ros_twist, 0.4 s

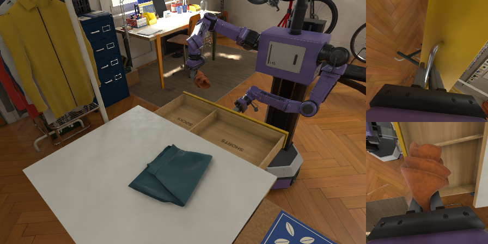R 483 -364 957, 0 0 -100, 100 0 0, 19. L 366 -168 704, 85 -21 -49, 50 0 87, 14. Base. Camera 1423 419 1567, -57 -55 -60, -66 75 -5

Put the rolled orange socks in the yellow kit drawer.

right_twist: {linear: {x: 0.000, y: 0.000, z: 0.000}, angular: {x: 0.00, y: 0.00, z: 0.00}}
right_gripper: {position: 0.013}
left_twist: {linear: {x: 0.000, y: 0.000, z: 0.000}, angular: {x: 0.00, y: 0.00, z: 0.00}}
left_gripper: {position: 0.000}
cmd_vel: {linear: {x: -0.020, y: 0.000}, angular: {z: 0.000}}
